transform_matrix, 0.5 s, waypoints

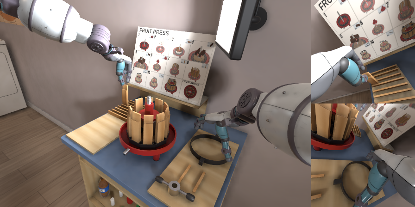R 834 -95 46, 0 0 -100, 51 86 0, 119, tips 22 -38 136, 30 153 137, 6 153 138. L 841 397 168, 7 0 -100, -97 -23 -7, 8, tips 21 -38 153, 24 -79 155, 9 -55 92. Base. Camera 273 -244 489, 70 54 -47, 63 -78 5
right matrix: -0.858 0.514 -0.001 0.834 0.514 0.858 0.002 -0.095 0.002 0.001 -1.000 0.046; gripper: 0.119; thumb: 0.022 -0.038 0.136; index: 0.030 0.153 0.137; middle: 0.006 0.153 0.138
left matrix: 0.233 -0.970 0.072 0.841 -0.972 -0.234 0.000 0.397 0.017 -0.070 -0.997 0.168; gripper: 0.008; thumb: 0.021 -0.038 0.153; index: 0.024 -0.079 0.155; middle: 0.009 -0.055 0.092
base: 0.000 0.000 0.000

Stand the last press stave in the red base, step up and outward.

right matrix: -0.858 0.514 -0.001 0.833 0.514 0.858 0.002 -0.096 0.002 0.001 -1.000 0.047
left matrix: 0.235 -0.969 0.078 0.843 -0.972 -0.236 0.005 0.398 0.013 -0.077 -0.997 0.165; gripper: 0.009; thumb: 0.021 -0.037 0.153; index: 0.023 -0.078 0.155
